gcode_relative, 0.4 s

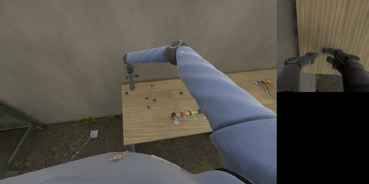R 850 202 56, 0 0 -100, -95 -30 0, 23, tips 0 -23 176, 15 22 178, -15 22 178. Base. Camera 136 11 834, 63 10 -77, 16 -99 0

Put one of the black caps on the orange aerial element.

G91 G1 X-0.7 Y-1.6 Z-0.3 A0.0 B0.0 C0.0 S23.0
